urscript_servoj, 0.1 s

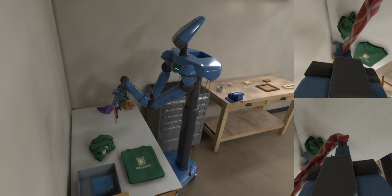R joints 8 14 108 14 -106 50, 556 -229 192, 30 20 -93, -73 -58 -35, 3. L joints -33 43 92 -33 -114 -76, 626 -10 371, 47 28 -83, -88 7 -47, 6. Torso joints 759. Base. Camera 733 1431 1206, -24 -85 -48, -97 25 3
servoj([0.1379, 0.2514, 1.8893, 0.2473, -1.8543, 0.8717]) # right
rq_move(247) # right
servoj([-0.5796, 0.7485, 1.5975, -0.5755, -1.9961, -1.3292]) # left
rq_move(238) # left
set_torso([0.759])
set_base([0.000, 0.000, 0.0000])

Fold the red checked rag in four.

servoj([0.1384, 0.2503, 1.8901, 0.2476, -1.8540, 0.8712]) # right
rq_move(138) # right
servoj([-0.5792, 0.7480, 1.5993, -0.5751, -1.9970, -1.3294]) # left
rq_move(254) # left
set_base([0.000, 0.000, 0.0001])
